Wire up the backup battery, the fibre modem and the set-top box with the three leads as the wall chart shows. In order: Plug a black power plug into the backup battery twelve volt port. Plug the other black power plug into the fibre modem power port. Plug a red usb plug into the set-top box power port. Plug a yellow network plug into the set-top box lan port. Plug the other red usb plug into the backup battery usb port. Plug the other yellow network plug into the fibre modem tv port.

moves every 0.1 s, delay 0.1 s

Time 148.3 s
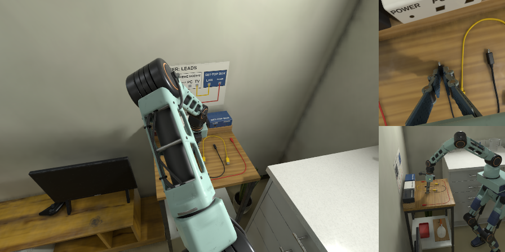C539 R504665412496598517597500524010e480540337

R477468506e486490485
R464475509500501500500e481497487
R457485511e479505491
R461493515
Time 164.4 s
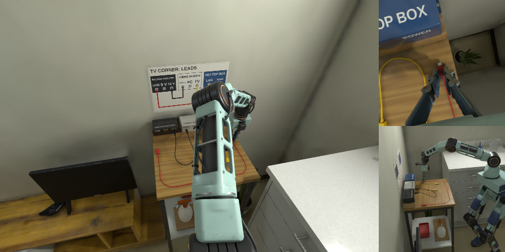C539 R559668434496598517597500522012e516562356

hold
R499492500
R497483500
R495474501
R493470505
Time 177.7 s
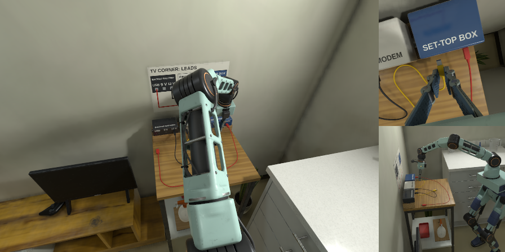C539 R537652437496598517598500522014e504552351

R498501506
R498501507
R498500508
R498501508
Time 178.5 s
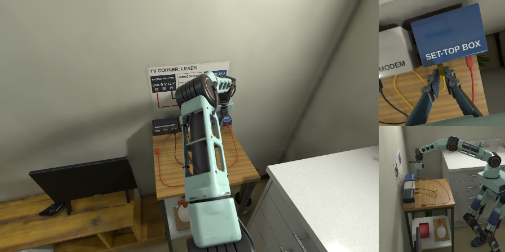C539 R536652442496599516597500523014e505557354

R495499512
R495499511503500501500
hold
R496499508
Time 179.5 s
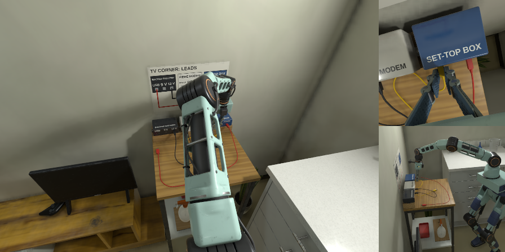C539 R536652442496599517597500523014e506557354

hold
R500499500500500500500
hold
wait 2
R500500499500500500518
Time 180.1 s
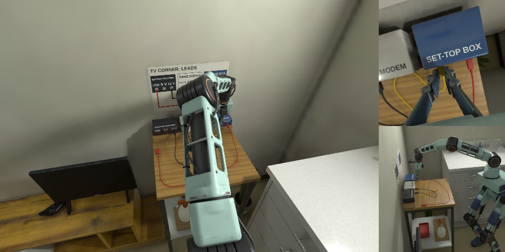C539 R536652443496599517597500522014e506557354

hold
hold
hold
R501496499
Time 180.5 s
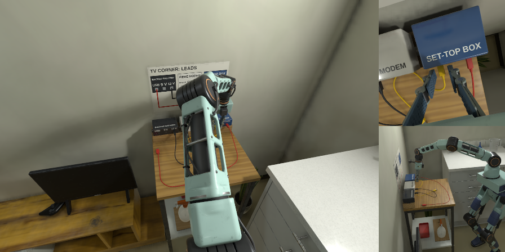C539 R536652442496599517597500522032e506557354

R502488497499500500500
R497481494
R486476491
R473477488
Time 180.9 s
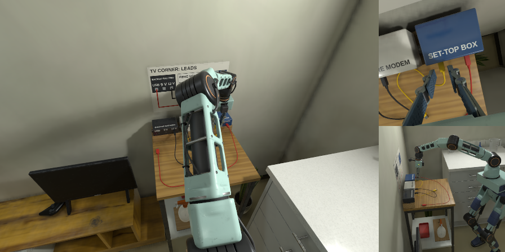C539 R533645440496599516597501522032e503551351

R462487484
R455498483
R453502483500500500500e468486482
R454501483e469488482
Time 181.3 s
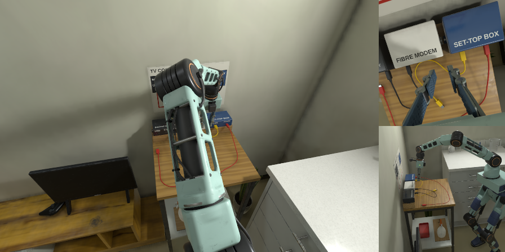C539 R515642432496599517597500522032e491542343

R453501482
R454501482
R453502482500500500500
R453502483
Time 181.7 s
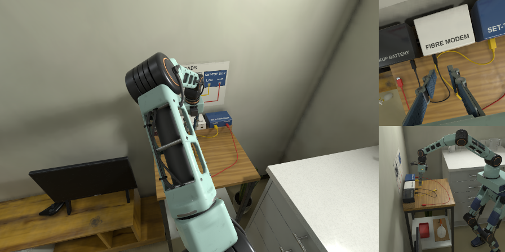C539 R497642425496599517597500522032e482539337

R453501483
R454502482e476497481
R454503482e476499482
R454505483e478500483
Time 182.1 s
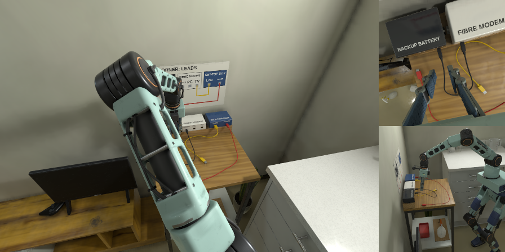C539 R474643416496599517597500522032e469536326

R458509485e481503486
R464513486e484505489
R474513490e488505493
R484509494e492503496
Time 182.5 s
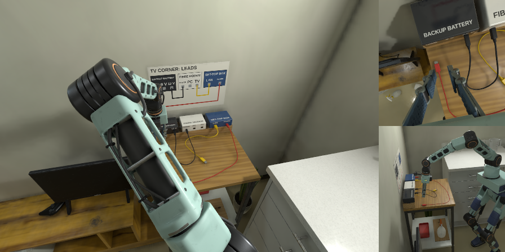C539 R459648410497599517597499522032e462537321

R493504498e497501498
hold
hold
hold
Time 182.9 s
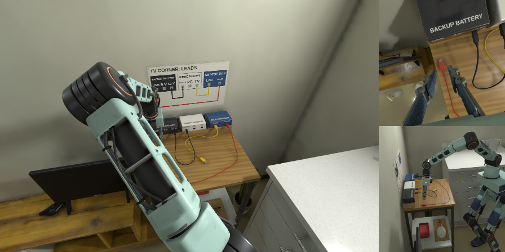C539 R457649409496599516597500522032e461538321

hold
hold
R499500501
hold
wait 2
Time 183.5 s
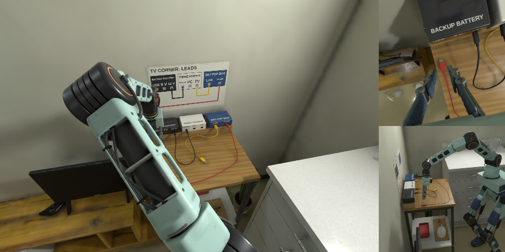C539 R456649410496599516597500522032e461538321

R500508500
R500517500
R500526500
R500530500
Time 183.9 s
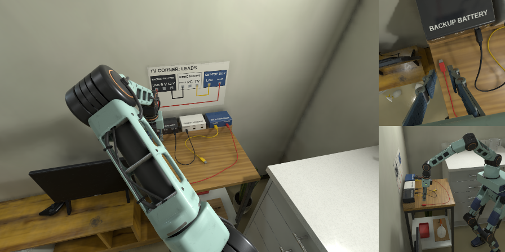C539 R456656410496599516597500522032e460541323

R500529500
R500523500
R500516500
R500511500
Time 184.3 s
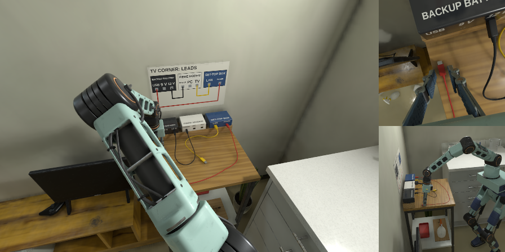C539 R456666410496599516597500522032e459546327

R500506500
hold
hold
R500500500501500500468
hold
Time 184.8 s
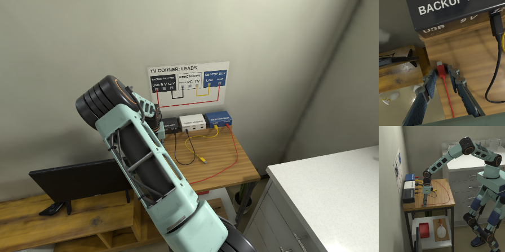C539 R457668410496599517597500522032e459547327

hold
hold
hold
hold
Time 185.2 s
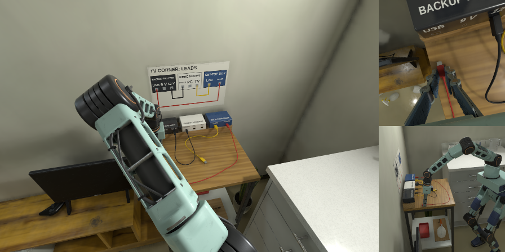C539 R456668410496598517597500522016e459546327

hold
hold
R502492501
R503484501e501493495
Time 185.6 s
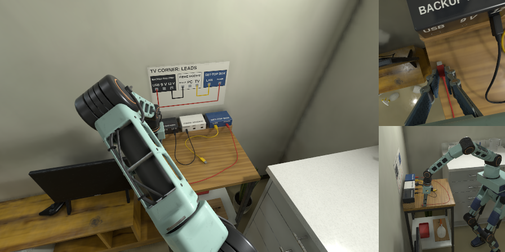C539 R457667410496598517597500522016e460546327

R504475503e502490494
R505470507e504490495
R504472512
R501479517
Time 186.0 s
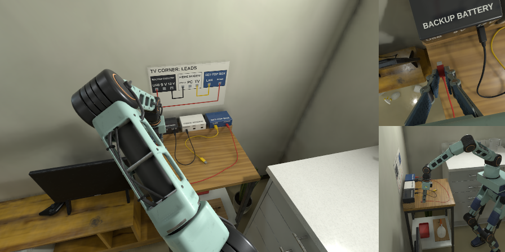C539 R458656412496598517597500523016e461542325

R499489518
R498496516
R498499509
R499500503
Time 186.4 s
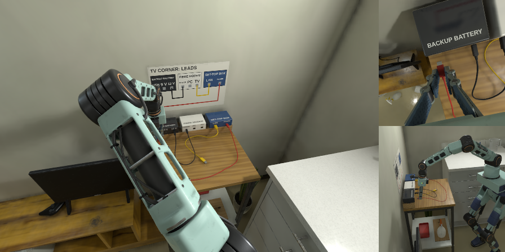C539 R458652419497599517597500522016e462545328

hold
hold
R499500503
R498501506
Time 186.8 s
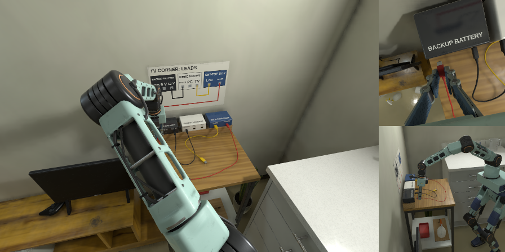C539 R458652419496598517597500522016e462545328

R498501507
R499501506
R499500506
R499500506
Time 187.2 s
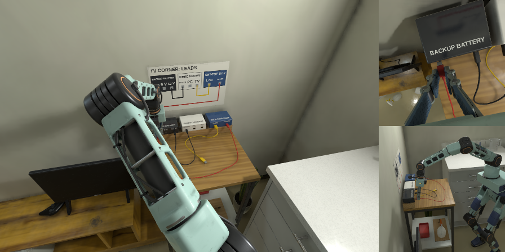C539 R457652422497598517597500522016e462547330

R498500508501500501500
R498499509502500501500
R498499510
R497499511503500500500
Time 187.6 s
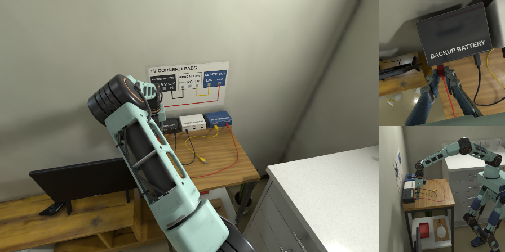C539 R457652424496599516597500522016e463548332

R498499510
hold
hold
R499500502501500501500
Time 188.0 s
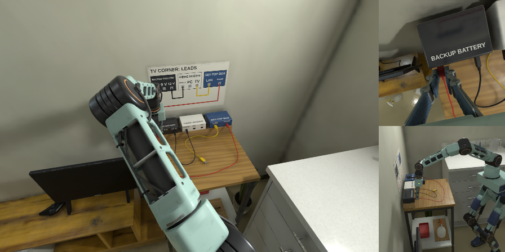C539 R456652425496598517598500522016e463549333

R500500498499500500500
R500500497
hold
hold
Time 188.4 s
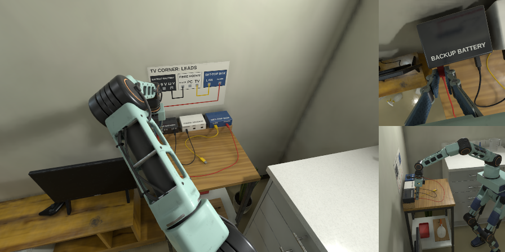C539 R457652424496599517598500522016e463548332

R500499500500500500500
hold
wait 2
R500499499500500500514
hold
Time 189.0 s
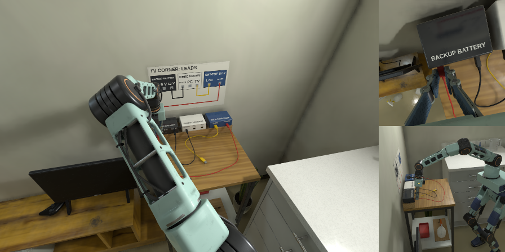C539 R456652424496599517598500522019e463549332

hold
hold
R500497499
R501489497499501500500
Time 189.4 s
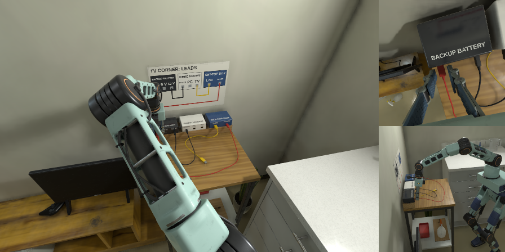C539 R456651424496599517598500522030e463548331

R503481496499506500500
R507478495500518500500
R513481492500528500500
R520489490500533500500
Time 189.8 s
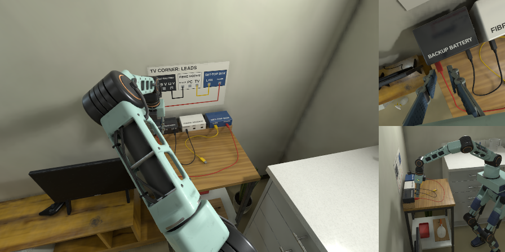C539 R460643421500599516600500498030e462544327

R525495489500534500500
R526499489500533500500e490502492
R527501489500533500500e490505494
R527502488500534500500e492506496
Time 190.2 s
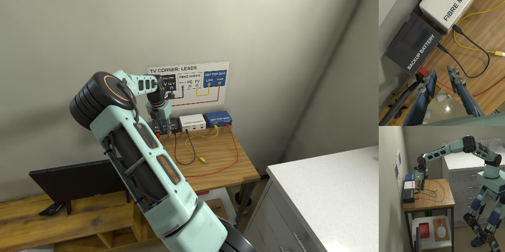C539 R470642417507599515589500454030e459544325

R527501489500533500500e494506498
R527501489500533500500
R527501489500533499500
R528502488500534499500
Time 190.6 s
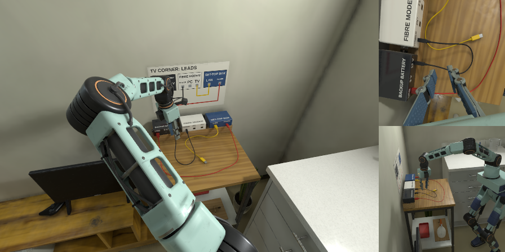C539 R483642412514599508549500413030e456547324

R527502488500533500500
R527501488500533500500
R527501488500533500500e499511508
R527502488500533500500
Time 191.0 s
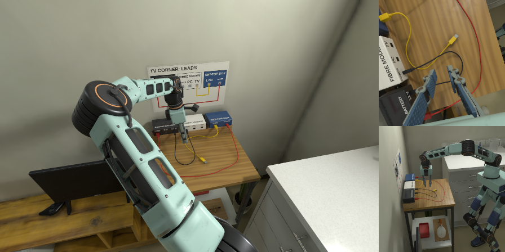C539 R495643406517599500500500400030e456550327

R526504489500533500500
R526505489500533500500
R526507488500533500500
R524510489500532500500
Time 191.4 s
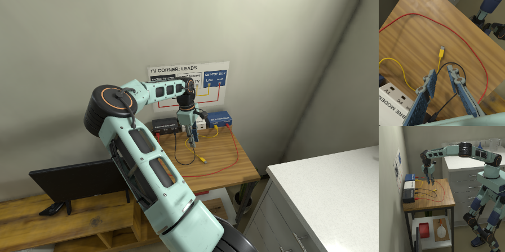C539 R507645401515599492451500413030e458554331

R521510491500529500500e506513513
R515508494500521500500
R509505495500514500500
R504502498
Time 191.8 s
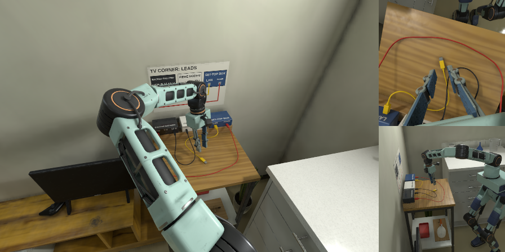C539 R513649399511599487425500434030e460558336

R501501499
hold
hold
R500508500
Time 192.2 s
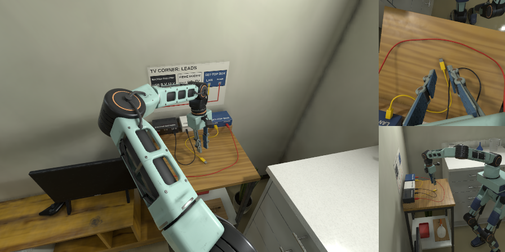C539 R514649398511599487424500435030e460558336

R500517500
R500526500
R500531500
R500530500
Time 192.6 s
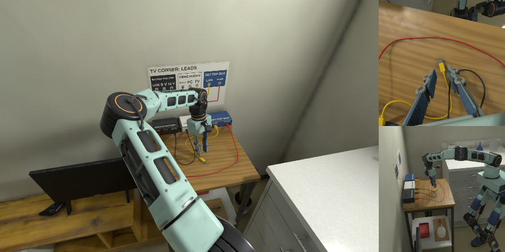C539 R514659398511599487424500435030e460563338

R499524501500501500500e498516505
R500517500
R500511500
R500505500
